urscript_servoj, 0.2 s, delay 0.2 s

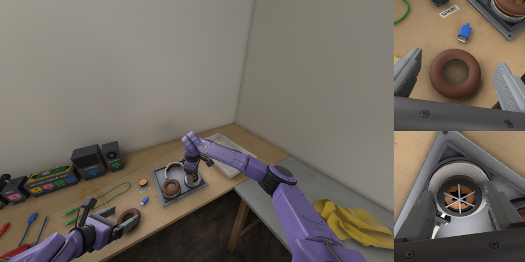R joints 75 38 111 88 33 125 133, 560 -186 40, 0 0 -100, -76 65 0, 64. L joints 123 67 45 138 37 35 46, 471 121 63, 59 -51 -63, -65 -76 0, 94. Torso joints 632. Base. Camera 134 -34 572, 80 -32 -51, -38 -93 0
servoj([1.3051, 0.6658, 1.9363, 1.5278, 0.5816, 2.1852, 2.3162]) # right
rq_move(82) # right
servoj([2.1479, 1.1662, 0.7820, 2.4045, 0.6380, 0.6048, 0.8072]) # left
rq_move(0) # left
set_torso([0.632])
set_base([0.000, 0.000, 0.0000])

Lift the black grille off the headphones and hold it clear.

servoj([1.2105, 0.6298, 2.0741, 1.5278, 0.4093, 2.3103, 3.0115]) # right
servoj([2.1546, 1.1666, 0.7814, 2.4058, 0.6474, 0.6063, 0.8018]) # left
set_torso([0.630])
set_base([0.000, 0.000, 0.0002])
